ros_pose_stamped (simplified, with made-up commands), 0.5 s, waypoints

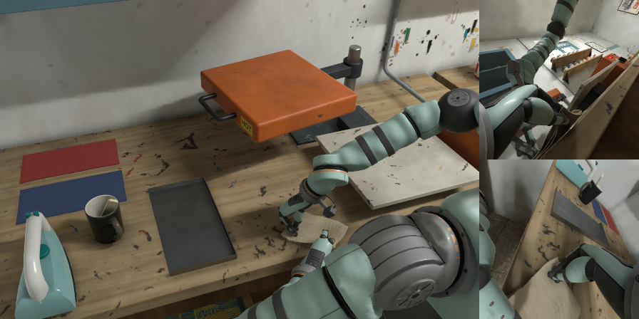R 415 193 16, -9 -15 -98, 49 85 -17, 0, tips 12 41 104, 21 37 104, 4 40 105. L 348 135 23, 62 -60 -50, -35 36 -86, 0, tips 13 -33 106, 18 -44 106, 2 -43 107. Camera -271 556 832, 75 -24 -61, -32 -95 -1
right_pose: {position: {x: 0.4152, y: 0.1928, z: 0.0160}, orientation: {x: -0.257, y: -0.962, z: 0.085, w: 0.022}}
right_gripper: {position: 0.0000}
right_thumb: {thumb_x: 0.0122, thumb_y: 0.0412, thumb_z: 0.1041}
right_index: {index_x: 0.0207, index_y: 0.0371, index_z: 0.1038}
right_middle: {middle_x: 0.0036, middle_y: 0.0405, middle_z: 0.1052}
left_pose: {position: {x: 0.3481, y: 0.1346, z: 0.0227}, orientation: {x: -0.333, y: 0.800, z: -0.457, w: 0.199}}
left_gripper: {position: 0.0000}
left_thumb: {thumb_x: 0.0131, thumb_y: -0.0327, thumb_z: 0.1062}
left_index: {index_x: 0.0182, index_y: -0.0441, index_z: 0.1061}
left_middle: {middle_x: 0.0020, middle_y: -0.0433, middle_z: 0.1068}

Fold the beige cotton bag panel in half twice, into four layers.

right_pose: {position: {x: 0.4152, y: 0.1927, z: 0.0153}, orientation: {x: -0.257, y: -0.962, z: 0.085, w: 0.023}}
right_thumb: {thumb_x: 0.0140, thumb_y: 0.0545, thumb_z: 0.0989}
right_index: {index_x: 0.0159, index_y: 0.0305, index_z: 0.1000}
right_middle: {middle_x: 0.0041, middle_y: 0.0349, middle_z: 0.1026}
left_pose: {position: {x: 0.3504, y: 0.1374, z: 0.0210}, orientation: {x: -0.264, y: 0.819, z: -0.404, w: 0.310}}
left_thumb: {thumb_x: 0.0136, thumb_y: -0.0481, thumb_z: 0.1012}
left_index: {index_x: 0.0168, index_y: -0.0332, index_z: 0.1022}
left_middle: {middle_x: 0.0037, middle_y: -0.0369, middle_z: 0.1036}
